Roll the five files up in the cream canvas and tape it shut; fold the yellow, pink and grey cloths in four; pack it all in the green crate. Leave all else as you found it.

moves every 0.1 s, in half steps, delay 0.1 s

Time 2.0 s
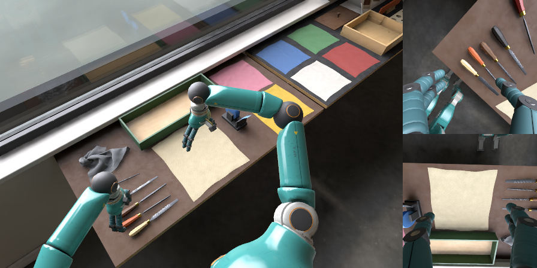C553 R496717411500600500426500433126t500425646i512574647m488574647e568672396 L427739342499600500510500599091t500556646i512448647m488448647e407679269

L509522501499478498500t500496500i500505500m500505500
L509522501499478498500t500496500i500505500m500505500
L508524499500478500500t500499500
L509522501500478500500t500496500i500504500m500504500
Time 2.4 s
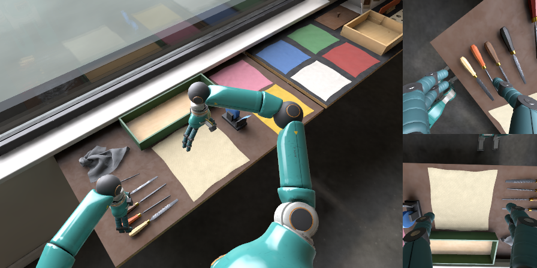C553 R496717411500600500426500433126t500425646i512574647m488574647e568671396 L429744342500600499493501600080t500550646i512453647m488453647e407680270

L511522501500478500500i500505500m500505500
L510522499500478500500t500495500i500505500m500505500
L508522499500478500500t500491500i500505500m500505500
L509524501500476500500t500496500
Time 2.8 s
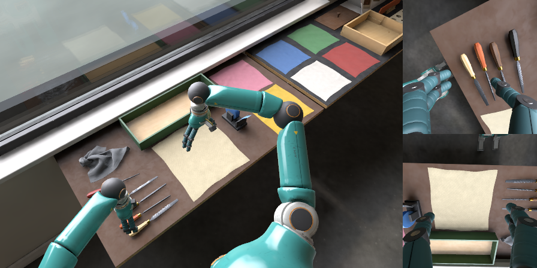C553 R496717411500600500426500433126t500425646i512574647m488574647e568671396 L431749342500600500477500597071t500546646i512458647m488458647e407681271

L509524501500476500500t500490499i500510499m500510499
L508522499500478500500t500495500i500505500m500505500
L508522499500478500500t500495500i500505500m500505500
L508522499500478500500t500497500
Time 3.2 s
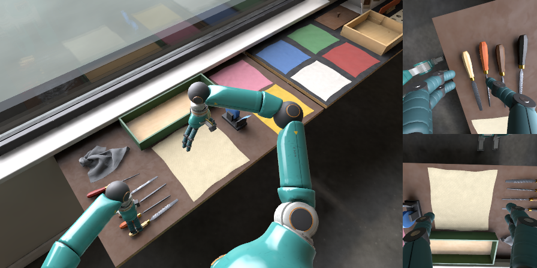C553 R496717411500600500426500433126t500425646i512574647m488574647e568671396 L433754342500600500460500591055t500537645i512466646m488466646e407683272

L509522501500478500500t500490498i500507499m500507499
L509522501499478498500t500496500i500504500m500504500
L508522499499478498500t500496500i500504500m500504500
L508520499500478500500t500496500i500503500m500503500e502502506
